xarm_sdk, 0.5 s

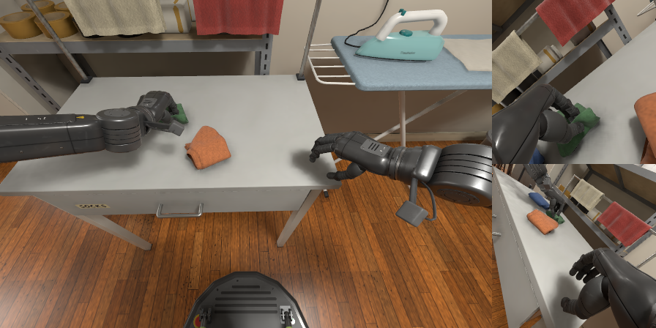R 409 -184 878, 28 27 -92, 65 65 39, 40, tips 15 19 125, 21 74 125, 4 75 125, -13 75 122, -27 77 109. L 607 219 856, 46 -3 -89, -88 7 -47, 1, tips 17 -37 125, 22 -53 126, 8 -53 128, -13 -47 122, -27 -49 109. Base. Head 0 46. Camera 152 -1 1254, 57 0 -82, 0 -100 0
right.set_servo_cartesian([409.1, -183.8, 878.3, 157.1, 0.2, 135.2])
right.set_gripper_position(358)
right.move_thumb(14.8, 19.1, 124.5)
right.move_index(21.2, 74.4, 125.4)
right.move_middle(3.9, 74.6, 125.0)
right.move_ring(-12.6, 74.7, 121.7)
right.move_little(-27.4, 76.9, 109.5)
left.set_servo_cartesian([606.6, 218.5, 856.3, -152.3, 0.2, -94.2])
left.set_gripper_position(9)
left.move_thumb(16.9, -37.1, 125.3)
left.move_index(22.3, -53.4, 126.3)
left.move_middle(8.0, -52.8, 128.0)
left.move_ring(-13.0, -47.2, 122.0)
left.move_little(-27.1, -48.9, 109.2)
base.move(0.0, 0.0, 0.0)
head.move(-0.1, 45.7)

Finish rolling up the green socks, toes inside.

right.move_thumb(14.6, 19.5, 124.0)
right.move_index(21.1, 74.7, 125.0)
right.move_middle(3.9, 74.7, 125.1)
right.move_ring(-12.2, 75.2, 121.4)
right.move_little(-27.0, 77.2, 109.4)
left.set_servo_cartesian([606.2, 217.5, 852.3, -152.3, 0.1, -94.6])
left.set_gripper_position(0)
left.move_thumb(20.2, -75.6, 105.6)
left.move_index(18.8, -31.8, 116.1)
left.move_middle(4.9, -37.8, 119.3)
left.move_ring(-13.0, -47.1, 121.9)
left.move_little(-27.0, -48.8, 109.2)
